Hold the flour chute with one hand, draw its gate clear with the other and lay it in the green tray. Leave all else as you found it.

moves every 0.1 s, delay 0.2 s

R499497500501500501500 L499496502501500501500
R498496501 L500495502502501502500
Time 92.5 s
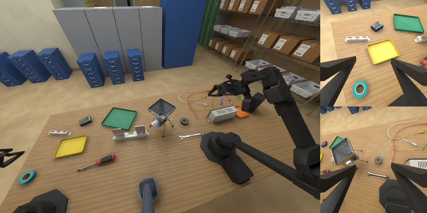C546 R566587354460578548591525534066 L337622298514571569599496485066

R495496502500501502496 L504495504504502503500
R491497503497503502500 L509494506506505505500
R487499502494504503495 L515493508508507506495
R482501502490505503500 L521492511510510507500
R479501502488507503495 L527492513513512508500
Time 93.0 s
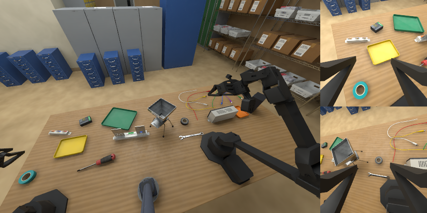C546 R565588354461579548591526532062 L337622299513570570599498483066

R476502502484509503500 L532492514515514509500
R474502501483509504495 L535492515516516510495
R473501502482510504500 L536491515516517510500
R473500503481511504497 L537491515516517509500
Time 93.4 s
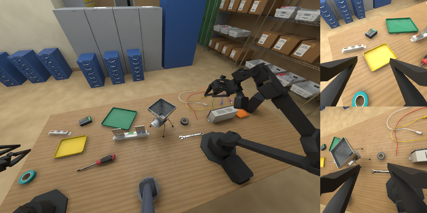C546 R559590354462584539592533520052 L345620302517563576595509472061

R472500502480511505500 L538491515516518508500
R472499503480511505500 L538491514516518508495
R473499502481511505500 L540490514516519507500
R473499502481511505500 L541490514516519506500
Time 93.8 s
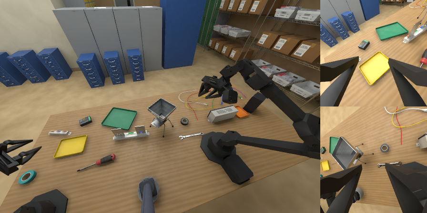C546 R551593355463590524593538500044 L356619306526553581587524457056

R472500502481511505500 L543490515516519505500
R471501502480511505500 L543491515515519504494
R471502502480511505500 L544492515515519504500
R471503502480511505500 L546491514515519504497
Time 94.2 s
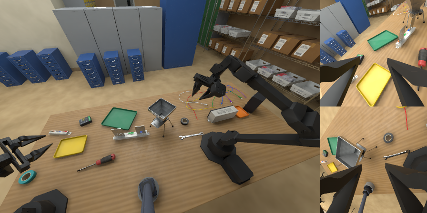C546 R544595356462592509590539479044 L368617310539542582574539445051

R471506502480511505500 L547490514515519504500
R470510501480511505500 L548488514515520503500
R469513499480511505500 L549487515516519503500
R467517497481511505500 L550484517517519503500
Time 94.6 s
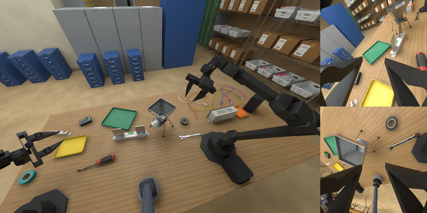C546 R535598356459591492585535460044 L382615314554532578558553438042

R469519495482510504500 L554482518518518504500
R472519494484508504500 L557482518519517504500
R477515494487506503500 L560483518519516504500
R483511496490505502500 L563483518520515504500
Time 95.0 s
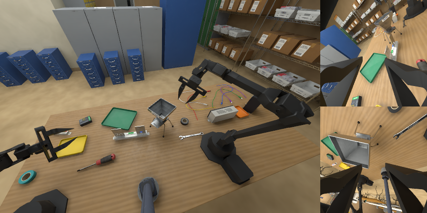C546 R527603357454587480578529445044 L396614318567525570543563436042

R489507497493503502500 L565483519520514504500
L568483520521512504500
L569484522521510504500
L571484523521508504500
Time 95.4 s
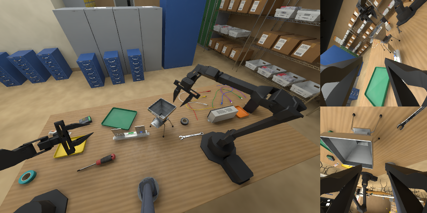C546 R520608356450582472573522435044 L417611323579516559526580445042

L571484524521506504500
L570484523521505504500
L570484522520503504500
R498498499 L569485522520502504500
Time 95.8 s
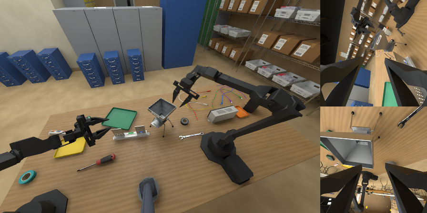C546 R520609355450581471573521435044 L438609329584509553514592462042

L569485522519501504500
L568485522518500503500
L562485521517499502500
L554486519515499501500
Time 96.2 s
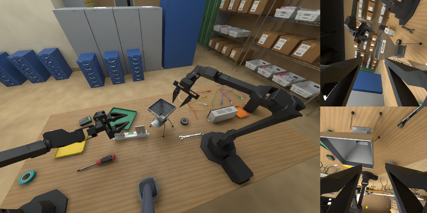C546 R520609355450581471573521435044 L459607336585504552506598482042

L543486515512499500500
L532486511509499500500
L521486507
hold
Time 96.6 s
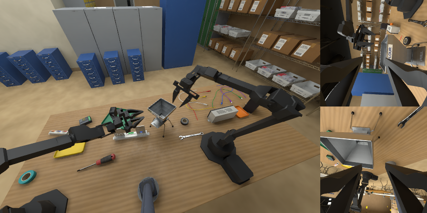C546 R520609355450581471573521435044 L477607342585500553502600498042

hold
hold
R498498498 L504486500
R496501497501500501500
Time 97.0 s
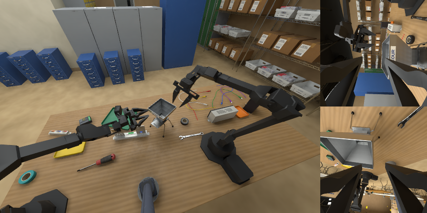C546 R520609355450581471573521435044 L481607344584499553500600501042

R494506495502501500494
R489514491503502499500
R484522488503502499492
R481526487503502499500
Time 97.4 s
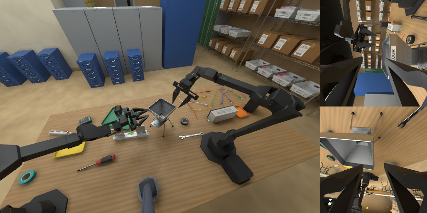C546 R519610355450582472572521434038 L481607344584499554500600501042

R480529488503501500494
R481528489
R482524490
R486518492
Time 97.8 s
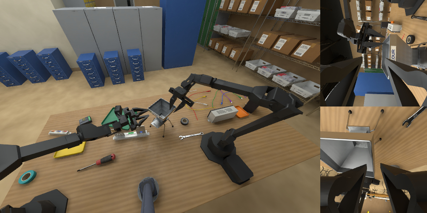C546 R513619352451583475571522434026 L481607344584499554500600501042

R489512493
R493506495499501501500
hold
hold
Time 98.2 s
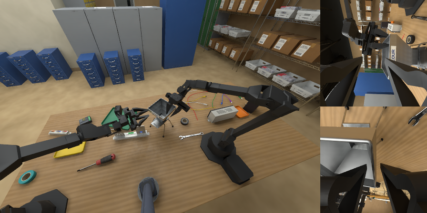C546 R510625350451584476571523434026 L481607344584499554500600501042

R498498498499500501474
hold
hold
R499498498500500501500
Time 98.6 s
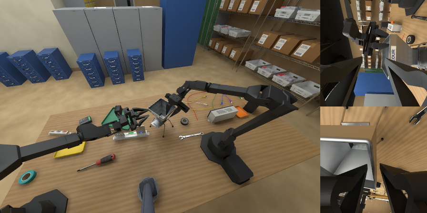C546 R509626349451584476571523433019 L481607344584499554500600501042

hold
hold
hold
hold
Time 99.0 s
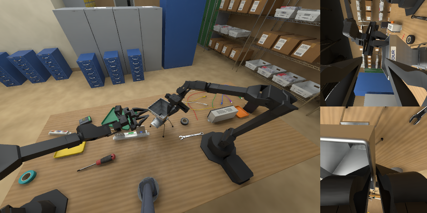C546 R509626349451584476571523434005 L481607344584499554500600501042

R499495499501500502500
R499493499502499503500
R499490499503499504500
R500487499504498506500
R500482500505498507500
R499475500505497508500
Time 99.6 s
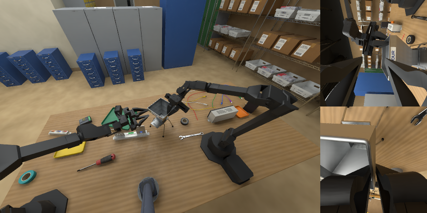C546 R509626349450583476572525435005 L481607344584499554500600501042

R498467501504498508500
R496455503505499508500
R495442504
R495434504
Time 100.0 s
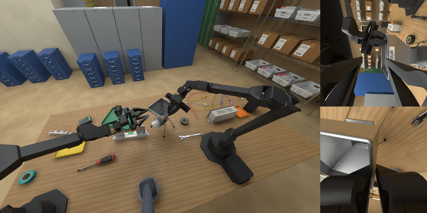C546 R509624349449583477573527438004 L481607344584499554500600501042

R497431502
R498431501
R497432501
R496433501
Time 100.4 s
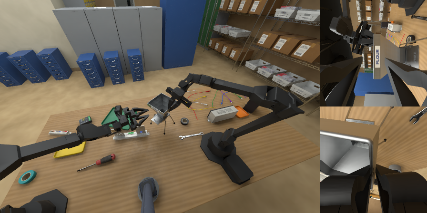C546 R509613349449583478573529439004 L481607344584499554500600501042

R496437501503500506500
R497443500
R497453500
R497463501
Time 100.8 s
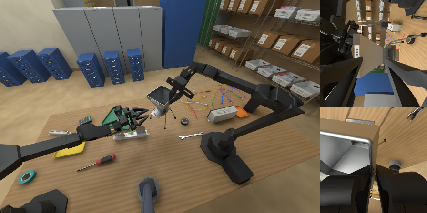C546 R509598349448583478573530438004 L481607344584499554500600501042

R497471501
hold
hold
hold
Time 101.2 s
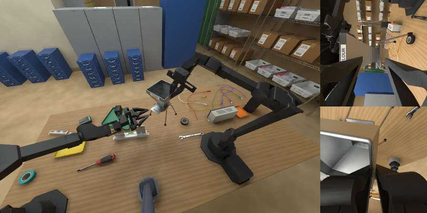C546 R509590349448583478573530439004 L481607344584499554500600501042

L505489501502499497500
L508491503502498496490
L513494507501497495500
L518495510501496494485
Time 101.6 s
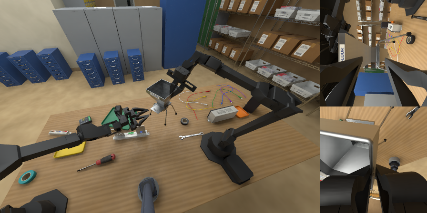C546 R509590349448583478573530439004 L481607344584499554501600501042

L521493513501497494500
L523491514501498494495
L523487514
L522485514
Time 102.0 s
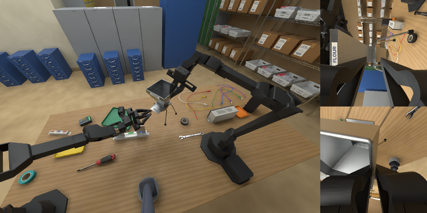C546 R509590349448583478573530439004 L485610347582498558503600500026

L519484511502500497500
L516485507
L511485503
hold
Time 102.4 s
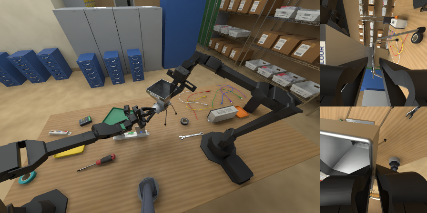C546 R509590349448583478573530439004 L491610352581496559505600499021

hold
L504484499
L504485499502500497479
hold
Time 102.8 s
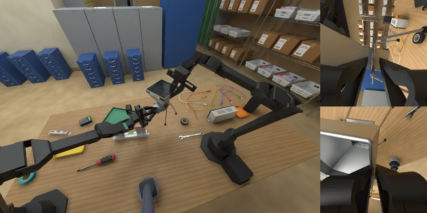C546 R509590349448583478573530439004 L493610353581496559505600499021

hold
L504485498502501498500
hold
hold
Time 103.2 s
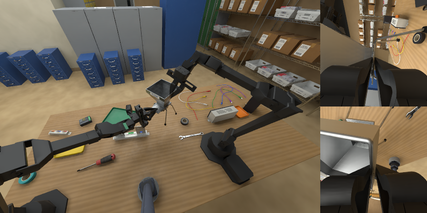C546 R509590349448583478573530439004 L493610353581496559506600498002

L503484497
L500482495
L497479492503501497500
L494477488504501497500
L490475483
L486476478
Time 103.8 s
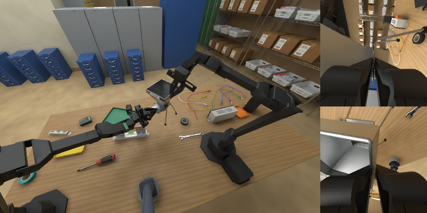C546 R509590349449583478573529439004 L493611353581497559505600498001

L483477475
L480478471
L479478469
L478479469
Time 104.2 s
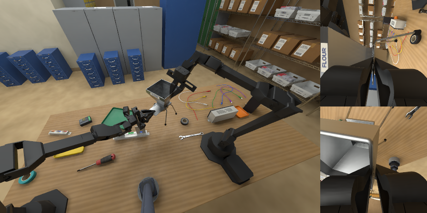C546 R509590349449583478573529439004 L489611349581497559505600498001

L477480469503500497500
L478480470
L480481471
L484481475
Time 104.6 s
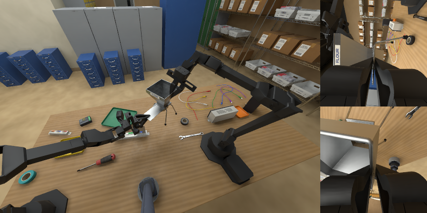C546 R509590349449583478573529439004 L483611342581497559505600499001

L488481480
L492479486
L496479491
hold
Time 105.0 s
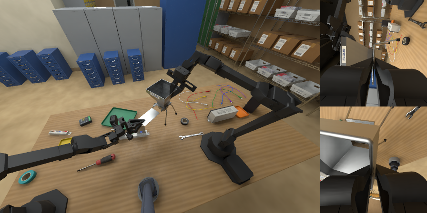C546 R509590349449583478573529439004 L476612334581498559504600498001

hold
L493479497503501497500
L484480498501500498500
R498485500 L468480502499499500500
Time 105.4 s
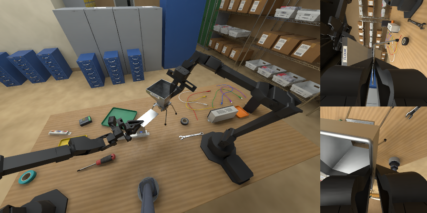C546 R509590349449583478573529439004 L475612333581498559504600498001

R498488500 L452482509497498502500
R499494499 L439485514495497505500
R500502498 L432491519494498507500
R502511497 L433499524493498509500
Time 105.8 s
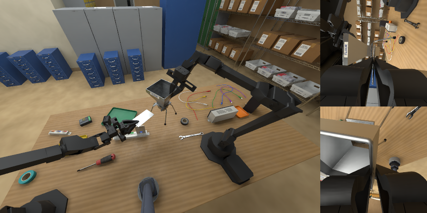C546 R509590350448583479573530439004 L467611333581503559502600493001

R502517496502499506500 L436508530492498510500
R501522497 L443516537492498510500
R499526499 L449520542493499510500
R498529500 L456524548493500510500
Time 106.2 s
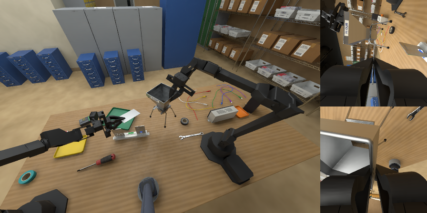C546 R509598349448583478574530439004 L447616341578518559493598480001

R498530500 L460528552493500510500
R498530500501501505500 L464530555493500509500
R498528500 L467531556494499509500
R497523500501501504500 L470530556494499509500
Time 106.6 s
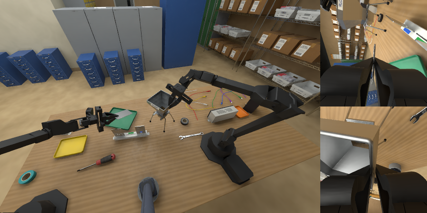C546 R509611349448582478574531440004 L433627355575534557482593468001

R497519501 L471529555494499508500
R496514501500501503500 L473527550495499507500
R496510500499501502500 L475525543497499506500
R496507499498502501500 L480521532499500505500
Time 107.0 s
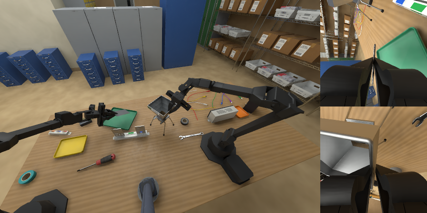C546 R509620349447582479573531439004 L424639369571545554475588459001

R497505499497503499500 L487517522500500503500
R496502500496504499500 L493512514
R496502500496504498500 L496508509
R497502501496504497500 L497503507
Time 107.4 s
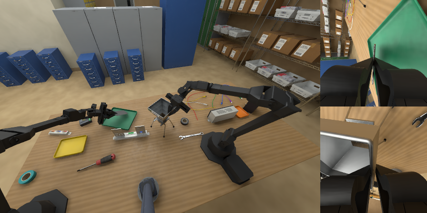C546 R509625349448583478573528438004 L418651379567553551469583454001

R497502502 L497499506
L497497506
L497498505
hold
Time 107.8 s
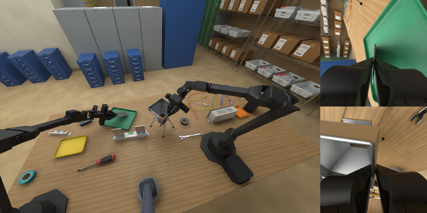C546 R509625348449583476572525435004 L418655380567553551469583454001

L497496504501499500500
hold
hold
L497492504
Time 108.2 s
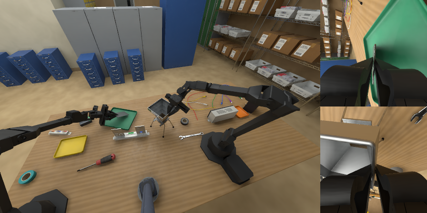C546 R509625348449583476572524435004 L418656380567553552469584455001

R498501503500502499511 L497489504502499500510
L497486504501499501509
R498500504500501499523 L497484504501499501515
R498494504501501501500 L497487504499499502500
R499489505501501502512 L497491504498500504516
